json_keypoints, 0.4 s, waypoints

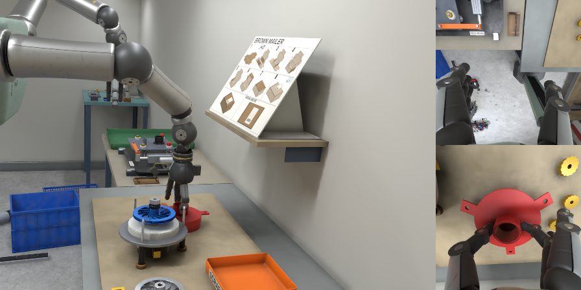R 593 -63 70, 1 -1 -100, -6 100 -1, 46, tips 0 -34 145, 23 88 141, 0 29 147, -23 78 144. L 398 392 322, 0 0 -100, 0 -100 0, 126, tips 0 76 145, 23 -74 147, 0 -74 147, -23 -74 147. Base. Camera 372 -1280 572, 25 94 -23, 97 -24 8
{"right": {"points": [592.6, -62.1, 190.4, 595.3, -95.5, 70.6, 591.2, -30.1, 70.2], "thumb": [0.0, -34.4, 144.7], "index": [23.0, 87.5, 140.9], "middle": [0.0, 28.9, 146.7], "ring": [-23.0, 78.3, 144.1]}, "left": {"points": [398.3, 392.4, 442.4, 398.2, 319.0, 322.6, 398.1, 465.1, 322.2], "thumb": [0.0, 75.8, 144.9], "index": [23.0, -74.1, 146.5], "middle": [0.0, -74.1, 146.5], "ring": [-23.0, -74.1, 146.5]}, "base": [0.0, 0.0, 0.000]}

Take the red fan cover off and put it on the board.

{"right": {"points": [592.2, -61.2, 209.5, 595.4, -102.2, 89.8, 590.3, -21.6, 89.2], "thumb": [0.0, -41.2, 144.5], "index": [23.0, 97.2, 133.3], "middle": [0.0, 36.0, 146.1], "ring": [-23.0, 94.8, 134.9]}, "left": {"points": [398.2, 392.2, 442.5, 398.2, 318.9, 322.6, 398.1, 465.0, 322.3]}, "base": [0.0, 0.1, 0.000]}
